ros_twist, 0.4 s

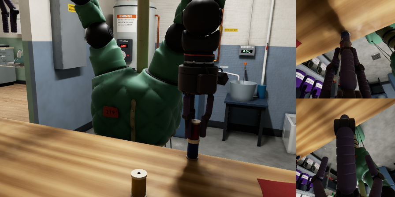R 530 -172 1173, 0 0 -100, 0 -100 0, 102. L 471 336 968, 0 0 -100, 0 -100 0, 26. Camera 1004 427 1166, -91 -35 -23, -36 93 2

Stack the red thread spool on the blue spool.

right_twist: {linear: {x: 0.000, y: 0.000, z: 0.000}, angular: {x: 0.00, y: 0.00, z: 0.00}}
right_gripper: {position: 0.102}
left_twist: {linear: {x: 0.000, y: 0.000, z: 0.000}, angular: {x: 0.00, y: 0.00, z: 0.00}}
left_gripper: {position: 0.058}
